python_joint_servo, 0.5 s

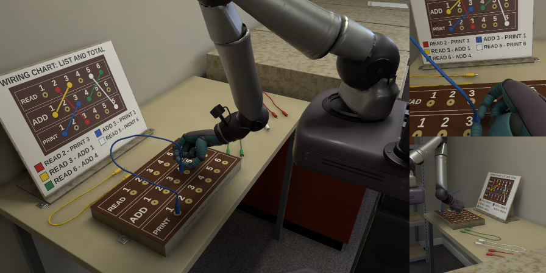R joints -33 63 -19 133 -12 -71 73, 430 158 78, 18 64 -74, 96 -27 0, 1, tips 18 35 107, 19 58 108, 7 45 63, -10 44 56, -22 42 50. Torso joints 794. Base. Camera 4 734 612, 44 -73 -52, -85 -52 0
arm.servo_j([-0.571, 1.105, -0.324, 2.324, -0.203, -1.235, 1.267])
arm.gripper.move(0.001)
arm.move_thumb(0.018, 0.035, 0.107)
arm.move_index(0.019, 0.058, 0.108)
arm.move_middle(0.007, 0.045, 0.063)
arm.move_ring(-0.010, 0.044, 0.056)
arm.move_little(-0.022, 0.042, 0.050)
torso.move(0.794)
base.move(0.000, 0.000, 0.000)

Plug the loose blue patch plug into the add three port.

arm.servo_j([-0.634, 1.095, -0.294, 2.300, -0.105, -1.162, 1.228])
arm.gripper.move(0.000)
arm.move_thumb(0.019, 0.043, 0.103)
arm.move_index(0.020, 0.051, 0.103)
arm.move_ring(-0.011, 0.043, 0.056)
